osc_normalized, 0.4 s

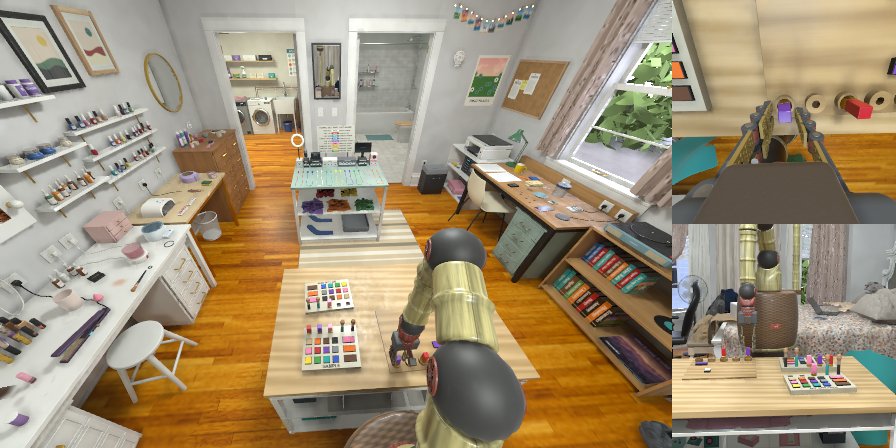R 380 -187 74, -1 0 -100, -18 -98 0, 35. Base. Camera 61 167 1092, 76 -20 -61, -25 -97 0

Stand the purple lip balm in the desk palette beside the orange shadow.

[0.001, -0.003, 0.002, 0.000, 0.000, 0.000, 0.85, 0.000, 0.000, 0.000]
